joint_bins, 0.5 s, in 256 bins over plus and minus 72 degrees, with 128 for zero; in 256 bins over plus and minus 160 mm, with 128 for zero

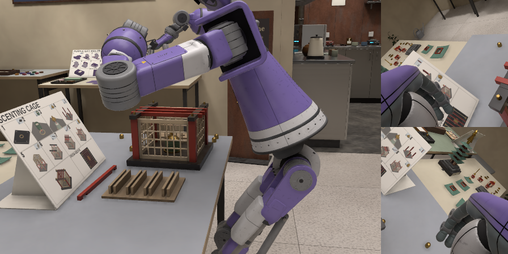R joints 94 102 -56 119 105 -62 -7, 396 -380 323, 0 0 -100, 91 42 0, 24, tips 15 27 124, 23 66 125, 7 66 125, -10 40 66. L joints 92 43 -58 135 59 -90 50, 421 56 272, 0 -1 -100, -86 51 0, 24, tips 15 -27 124, 24 -66 126, 6 -67 125, -10 -40 66. Torso joints 433. Base. Camera -23 1235 481, 17 -95 -25, -99 -17 -2

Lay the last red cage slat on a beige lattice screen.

128 128 128 128 128 128 128 64 128 128 128 128 128 128 128 128 128 128 128 128 120 139 128 122 113 126 144 65 128 128 128 128 128 128 128 128 128 128 128 128 128 128 128 128
